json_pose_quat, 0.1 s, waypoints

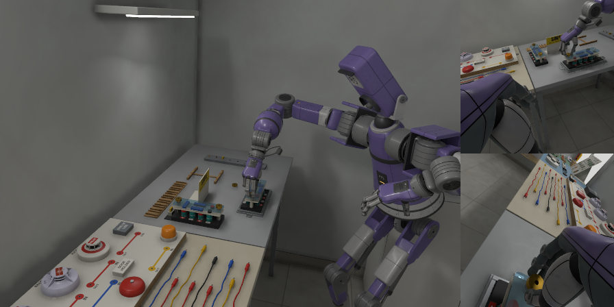R 518 -208 908, 0 1 -100, 76 65 1, 18, tips 15 30 124, 24 62 126, 7 64 125, -10 42 57. L 361 297 1062, -27 -32 -91, -76 65 0, 96, tips 15 12 123, 21 -106 124, 4 -106 125, -13 -107 122. Base. Camera 1234 985 1582, -42 -84 -35, -90 43 5
{"right": {"position": [0.518, -0.208, 0.908], "rotation": [0.000, 0.419, 0.908, 0.004], "gripper": 0.018, "thumb": [0.015, 0.030, 0.124], "index": [0.024, 0.062, 0.126], "middle": [0.007, 0.064, 0.125], "ring": [-0.010, 0.042, 0.057]}, "left": {"position": [0.361, 0.297, 1.062], "rotation": [0.196, 0.411, -0.885, 0.092], "gripper": 0.096, "thumb": [0.015, 0.012, 0.123], "index": [0.021, -0.106, 0.124], "middle": [0.004, -0.106, 0.125], "ring": [-0.013, -0.107, 0.122]}, "base": [0.000, 0.000, 0.000]}

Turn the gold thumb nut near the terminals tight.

{"right": {"rotation": [0.001, 0.609, 0.793, 0.003], "gripper": 0.003, "thumb": [0.017, 0.039, 0.121], "index": [0.023, 0.056, 0.124], "middle": [0.006, 0.058, 0.123], "ring": [-0.010, 0.042, 0.056]}, "left": {"position": [0.361, 0.298, 1.062], "rotation": [0.194, 0.413, -0.885, 0.091]}}
